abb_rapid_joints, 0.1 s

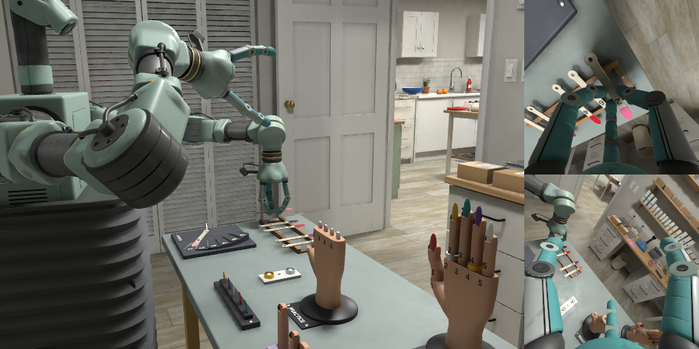R joints 89 58 -47 141 -136 81 -68, 462 -140 1179, 78 56 -29, 61 -78 13, 142, tips 0 -82 147, 71 41 147, -71 41 147. L joints 79 33 -80 78 -137 112 101, 584 219 810, 0 0 -100, -6 100 0, 16, tips 0 17 147, 13 -8 147, -14 -9 146. Torso joints 273. Base. Camera 295 -1040 1201, 20 96 -21, 98 -21 -3
T_ROB_R: MoveAbsJ [89.0,58.2,-47.1,141.2,-136.1,80.7,-68.2], vmax, fine, tool0;
T_ROB_R: g_MoveTo 142.1;
T_ROB_R: Set_thumb [0.0,-81.8,146.7];
T_ROB_R: Set_index [70.7,40.8,146.7];
T_ROB_R: Set_middle [-70.7,40.8,146.7];
T_ROB_L: MoveAbsJ [79.3,33.0,-80.0,78.0,-136.8,112.2,100.7], vmax, fine, tool0;
T_ROB_L: g_MoveTo 16.0;
T_ROB_L: Set_thumb [0.0,16.6,147.0];
T_ROB_L: Set_index [12.8,-8.4,146.6];
T_ROB_L: Set_middle [-13.7,-8.6,146.3];
Set_torso [273.5];
Set_base [0.0,0.0,0.0];

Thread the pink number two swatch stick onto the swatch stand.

T_ROB_L: MoveAbsJ [81.7,35.3,-82.5,86.5,-134.1,112.3,89.2], vmax, fine, tool0;
T_ROB_L: g_MoveTo 1.0;
T_ROB_L: Set_thumb [0.0,13.7,145.8];
T_ROB_L: Set_index [11.9,-6.2,146.3];
T_ROB_L: Set_middle [-12.6,-6.1,145.5];
Set_base [0.1,0.0,0.0];
